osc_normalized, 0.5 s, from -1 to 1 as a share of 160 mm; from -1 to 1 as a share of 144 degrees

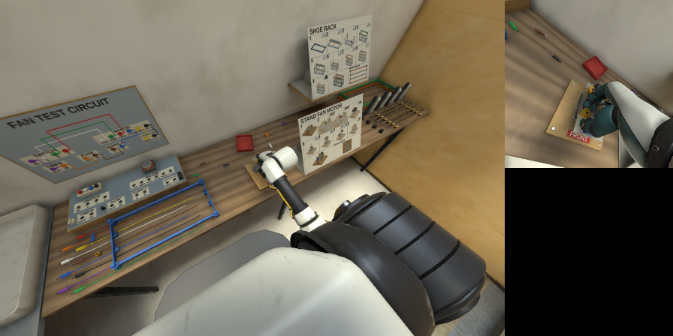R 421 -307 894, 0 0 -100, 99 -10 0, 23, tips 15 28 125, 24 66 125, 6 66 125, -9 40 65, -22 40 57. Base. Head -29 55. Camera 53 -37 1553, 50 -28 -82, -49 -87 0

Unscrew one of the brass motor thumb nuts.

[0.003, -0.003, -0.003, 0.001, 0.000, 0.149, 1.00, 0.011, 0.112, -0.031, -0.006, -0.054, -0.013, 0.000, -0.059, -0.018, 0.000, 0.000, -0.019, 0.005, -0.006, -0.010, 0.000, 0.000, 0.000, 0.000, 0.000]
